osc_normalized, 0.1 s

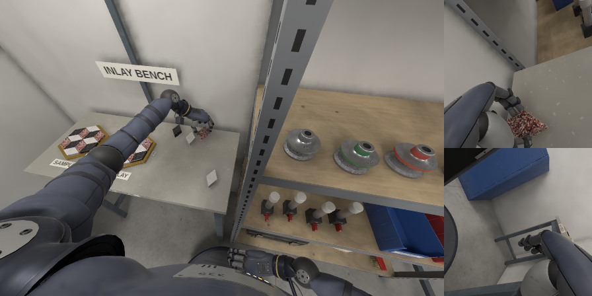R 189 -61 708, 34 34 -88, -38 90 20, 96, tips 15 -12 123, 21 106 124, 4 106 125, -13 107 122, -28 104 102. L 639 213 881, 2 -1 -100, -46 89 -2, 37, tips 15 -20 124, 23 -72 125, 6 -72 125, -10 -41 59, -21 -40 53. Base. Camera 124 14 1441, 61 12 -79, 20 -98 0

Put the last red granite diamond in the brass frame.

[0.000, 0.000, 0.000, 0.000, 0.000, 0.000, -1.00, 0.000, 0.000, 0.000, 0.000, 0.000, 0.000, 0.000, 0.000, 0.000, 0.000, 0.000, 0.000, 0.000, 0.000, 0.000, -0.040, 0.139, 0.010, 0.001, 0.005, 0.056, 0.52, 0.000, 0.000, 0.000, 0.000, 0.000, 0.000, 0.000, 0.000, 0.000, 0.000, 0.000, 0.000, 0.000, 0.000, 0.000, 0.000, 0.000, 0.000]
